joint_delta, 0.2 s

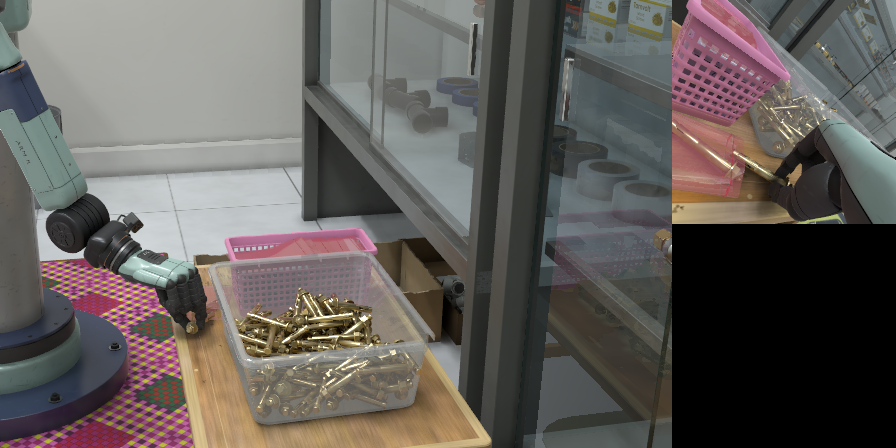R joints 87 117 24 60 -59 -41 -16, 338 -446 19, 31 -24 -92, 80 -45 39, 0, tips 16 38 124, 16 57 126, 7 45 63, -10 43 56, -22 42 51. Camera 228 -1834 706, 22 91 -35, 97 -23 2

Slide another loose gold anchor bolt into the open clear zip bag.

R482499491513540482482500t502518493i503481492r500500500l500500500
